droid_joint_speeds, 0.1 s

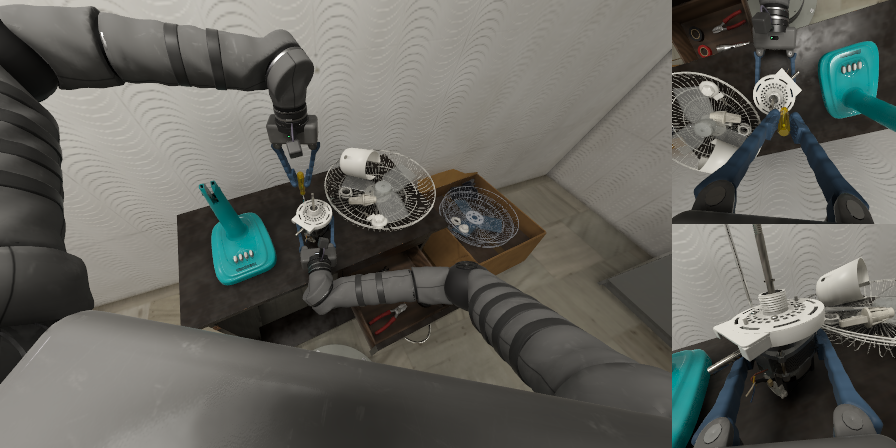R joints 47 4 -108 90 -11 -98 -44, 508 148 344, 95 29 -11, 29 -96 -2, 92. L joints 113 38 -112 106 -103 95 -137, 499 169 539, -2 1 -100, -15 99 1, 13. Camera 92 12 942, 57 9 -81, 16 -99 0

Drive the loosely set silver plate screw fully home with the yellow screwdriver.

[0.00, 0.00, 0.00, 0.00, 0.00, 0.00, 0.00, 0.33, -0.12, 0.06, 0.16, 0.00, -0.10, 0.11, 2.10, 1.00]
